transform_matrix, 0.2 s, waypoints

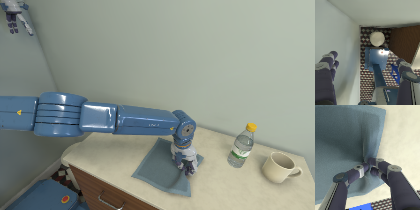R 383 -800 834, 6 -15 -99, -10 -98 15, 0, tips 0 -5 145, 12 8 148, -12 13 144. L 548 224 1229, 0 0 -100, 0 -100 0, 126, tips 0 75 145, 12 -74 147, -12 -74 147. Camera -4 -840 1378, 77 33 -55, 41 -91 2
right matrix: 0.993 -0.097 0.064 0.383 -0.086 -0.985 -0.153 -0.800 0.078 0.146 -0.986 0.834; gripper: 0.000; thumb: 0.000 -0.005 0.145; index: 0.012 0.008 0.148; middle: -0.012 0.013 0.144
left matrix: 1.000 0.000 -0.003 0.548 0.000 -1.000 0.001 0.224 -0.003 -0.001 -1.000 1.229; gripper: 0.126; thumb: 0.000 0.075 0.145; index: 0.012 -0.074 0.147; middle: -0.012 -0.074 0.147

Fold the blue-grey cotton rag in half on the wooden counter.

right matrix: 0.993 -0.088 -0.081 0.382 -0.106 -0.963 -0.248 -0.779 -0.056 0.254 -0.965 0.856; thumb: 0.000 0.018 0.130; index: 0.012 -0.016 0.135; middle: -0.012 0.001 0.139
left matrix: 1.000 0.000 -0.001 0.548 0.000 -1.000 0.000 0.225 -0.001 0.000 -1.000 1.229
